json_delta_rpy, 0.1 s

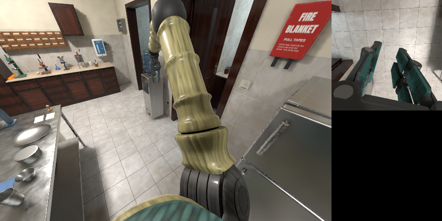R 724 -767 489, -1 0 -100, 63 78 -1, 30. Base. Head -54 36. Camera 104 -72 845, 48 -65 -60, -80 -59 0

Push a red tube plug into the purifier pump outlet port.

{"base": {"forward": 3.9, "left": 0.0, "turn_left": 0.0}}
